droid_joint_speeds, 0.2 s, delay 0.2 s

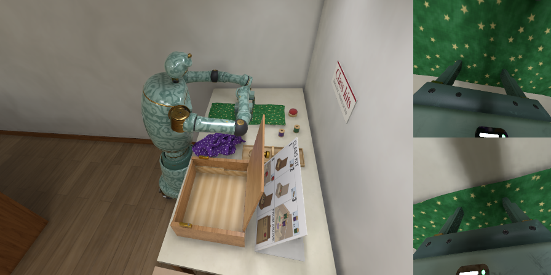R joints 92 22 -81 97 -141 117 150, 520 -60 14, 0 1 -100, -90 43 0, 88. L joints 87 15 -70 80 114 -126 -11, 578 63 14, 0 -1 -100, -90 43 0, 87. Torso joints 188. Base. Camera 196 -1112 959, 3 71 -70, 97 -18 -14

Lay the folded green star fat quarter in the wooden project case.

[0.00, 0.00, 0.01, -0.03, 0.03, 0.00, -0.03, 0.33, 0.00, 0.00, 0.00, -0.01, 0.00, 0.00, 0.00, 0.33, 0.000, 0.000, 0.000, 0.00]
